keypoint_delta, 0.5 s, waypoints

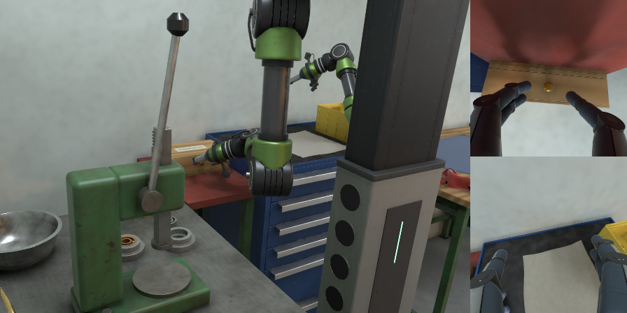R 272 297 1778, -31 64 70, 91 0 40, 126, tips 0 -75 146, 12 74 147, -12 74 147. L -77 523 1450, -45 52 73, -85 0 -53, 57, tips 0 36 146, 12 -35 147, -12 -42 147. Base. Camera 1489, 2 33 95, 100 -6 0

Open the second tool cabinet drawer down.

R500500499501499500501499500i500500500m500500500 L537401464513514500480461512t500501500i500499500m500507500 B500500500
